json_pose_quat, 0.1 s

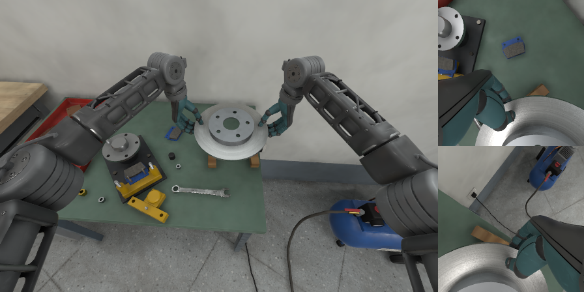R 686 -123 166, 0 71 -71, 0 -71 -71, 8, tips 14 42 121, 19 65 125, 3 64 127, -12 70 123. L 682 97 165, 0 -73 -68, -1 -68 73, 7, tips 12 -45 121, 17 -68 125, 2 -67 126, -13 -72 122. Base. Camera 232 1 622, 61 4 -79, 7 -100 1
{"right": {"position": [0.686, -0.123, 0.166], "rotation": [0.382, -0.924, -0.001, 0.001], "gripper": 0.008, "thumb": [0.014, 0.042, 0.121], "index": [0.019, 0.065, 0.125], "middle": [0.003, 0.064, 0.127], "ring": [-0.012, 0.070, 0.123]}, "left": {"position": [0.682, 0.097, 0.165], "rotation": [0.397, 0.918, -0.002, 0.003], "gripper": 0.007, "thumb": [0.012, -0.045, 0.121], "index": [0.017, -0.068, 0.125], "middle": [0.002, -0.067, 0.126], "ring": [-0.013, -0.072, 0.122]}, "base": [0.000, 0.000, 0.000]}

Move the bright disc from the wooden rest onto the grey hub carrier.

{"right": {"position": [0.689, -0.115, 0.171], "rotation": [0.371, -0.929, -0.001, 0.005], "gripper": 0.000, "thumb": [0.022, 0.078, 0.098], "index": [0.020, 0.037, 0.113], "middle": [0.005, 0.045, 0.118], "ring": [-0.012, 0.060, 0.120]}, "left": {"position": [0.686, 0.108, 0.171], "rotation": [0.382, 0.924, 0.002, 0.000], "gripper": 0.000, "thumb": [0.022, -0.079, 0.098], "index": [0.020, -0.040, 0.114], "middle": [0.004, -0.049, 0.118], "ring": [-0.012, -0.062, 0.119]}, "base": [-0.001, 0.036, 0.056]}
